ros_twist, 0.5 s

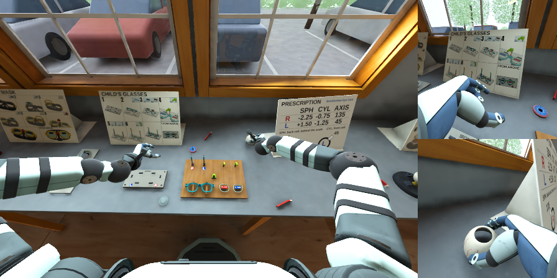R 665 -256 32, 55 34 -76, 52 -85 -1, 65, tips 13 4 105, 20 80 105, 5 82 105, -8 34 49. L 507 244 136, 46 -56 -69, -77 -63 0, 33, tips 13 -8 104, 12 -70 105, 5 -37 62, -8 -34 55. Base. Head 0 49. Camera 132 1 648, 66 0 -75, 0 -100 0

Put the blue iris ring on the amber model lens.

right_twist: {linear: {x: -0.156, y: -0.003, z: 0.116}, angular: {x: 0.00, y: -0.01, z: 0.28}}
right_gripper: {position: 0.050}
right_thumb: {thumb_x: 0.000, thumb_y: 0.000, thumb_z: 0.000}
right_index: {index_x: 0.000, index_y: 0.000, index_z: 0.000}
right_middle: {middle_x: 0.000, middle_y: 0.000, middle_z: 0.000}
right_ring: {ring_x: 0.000, ring_y: 0.001, ring_z: -0.002}
left_twist: {linear: {x: 0.101, y: -0.114, z: -0.092}, angular: {x: 0.01, y: -0.01, z: -0.65}}
left_gripper: {position: 0.036}
left_thumb: {thumb_x: 0.000, thumb_y: 0.000, thumb_z: 0.000}
left_index: {index_x: 0.000, index_y: 0.000, index_z: 0.000}
left_middle: {middle_x: 0.000, middle_y: 0.000, middle_z: 0.000}
left_ring: {ring_x: 0.000, ring_y: 0.000, ring_z: 0.000}
cmd_vel: {linear: {x: 0.000, y: 0.000}, angular: {z: 0.000}}
head: {pan: 0.00, tilt: 0.00}
